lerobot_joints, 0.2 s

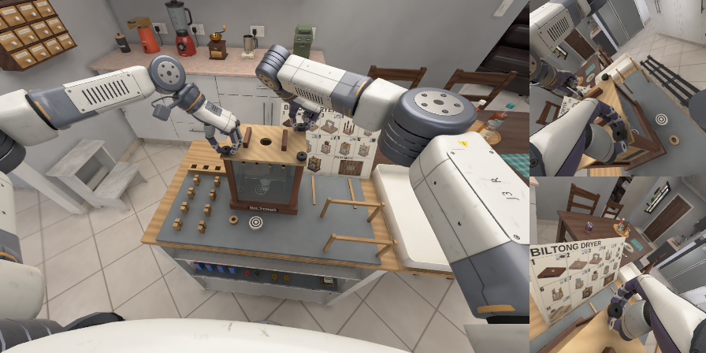R joints 93 0 -93 53 61 -106 115, 676 -51 311, 1 0 -100, 40 -92 0, 20, tips 14 28 124, 24 64 125, 6 63 125, -10 43 56, -22 42 51. L joints 95 51 -93 94 120 -64 -49, 539 166 311, 0 0 -100, -6 100 0, 20, tips 15 -29 124, 24 -64 125, 6 -64 125, -10 -43 56, -22 -42 51. Torso joints 865. Base. Head 6 50. Camera 127 9 693, 64 7 -76, 11 -99 0
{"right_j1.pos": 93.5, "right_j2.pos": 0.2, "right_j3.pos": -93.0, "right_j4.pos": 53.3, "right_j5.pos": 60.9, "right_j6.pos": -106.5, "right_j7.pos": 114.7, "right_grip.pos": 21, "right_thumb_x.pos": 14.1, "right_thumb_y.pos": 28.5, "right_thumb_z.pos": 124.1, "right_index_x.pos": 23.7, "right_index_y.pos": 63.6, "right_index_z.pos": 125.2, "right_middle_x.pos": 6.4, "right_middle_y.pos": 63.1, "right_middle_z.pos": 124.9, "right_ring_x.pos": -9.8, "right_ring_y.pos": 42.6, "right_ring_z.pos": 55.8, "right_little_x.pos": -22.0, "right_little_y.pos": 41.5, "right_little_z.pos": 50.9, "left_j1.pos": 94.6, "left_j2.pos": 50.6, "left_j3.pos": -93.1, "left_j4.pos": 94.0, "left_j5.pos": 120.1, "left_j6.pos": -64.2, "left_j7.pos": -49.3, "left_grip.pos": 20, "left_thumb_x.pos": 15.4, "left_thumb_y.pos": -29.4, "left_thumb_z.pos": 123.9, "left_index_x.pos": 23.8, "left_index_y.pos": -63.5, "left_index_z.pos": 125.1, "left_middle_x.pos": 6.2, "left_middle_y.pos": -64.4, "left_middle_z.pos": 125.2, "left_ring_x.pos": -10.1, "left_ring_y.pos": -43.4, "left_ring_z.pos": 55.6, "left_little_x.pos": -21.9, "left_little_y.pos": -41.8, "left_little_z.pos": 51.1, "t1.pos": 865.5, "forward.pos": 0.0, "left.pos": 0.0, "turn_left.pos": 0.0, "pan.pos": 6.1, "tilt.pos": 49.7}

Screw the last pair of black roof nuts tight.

{"right_j1.pos": 92.5, "right_j2.pos": -6.9, "right_j3.pos": -91.5, "right_j4.pos": 38.3, "right_j5.pos": 61.6, "right_j6.pos": -111.6, "right_j7.pos": 120.4, "right_grip.pos": 5, "right_thumb_x.pos": 17.8, "right_thumb_y.pos": 48.0, "right_thumb_z.pos": 118.3, "right_index_x.pos": 22.4, "right_index_y.pos": 54.8, "right_index_z.pos": 122.2, "right_middle_x.pos": 6.2, "right_middle_y.pos": 55.3, "right_middle_z.pos": 121.7, "right_ring_x.pos": -10.0, "right_ring_y.pos": 42.1, "right_ring_z.pos": 56.1, "right_little_x.pos": -21.3, "right_little_y.pos": 40.8, "right_little_z.pos": 51.3, "left_j1.pos": 92.5, "left_j2.pos": 46.3, "left_j3.pos": -90.1, "left_j4.pos": 87.1, "left_j5.pos": 124.6, "left_j6.pos": -74.4, "left_j7.pos": -64.9, "left_grip.pos": 5, "left_thumb_x.pos": 16.4, "left_thumb_y.pos": -48.6, "left_thumb_z.pos": 117.8, "left_index_x.pos": 22.5, "left_index_y.pos": -52.7, "left_index_z.pos": 122.0, "left_middle_x.pos": 6.0, "left_middle_y.pos": -55.3, "left_middle_z.pos": 121.9, "left_ring_x.pos": -10.3, "left_ring_y.pos": -43.7, "left_ring_z.pos": 55.3, "left_little_x.pos": -21.2, "left_little_y.pos": -41.1, "left_little_z.pos": 51.5, "t1.pos": 865.6, "forward.pos": 0.0, "left.pos": 0.0, "turn_left.pos": 0.0, "pan.pos": 6.2, "tilt.pos": 49.6}
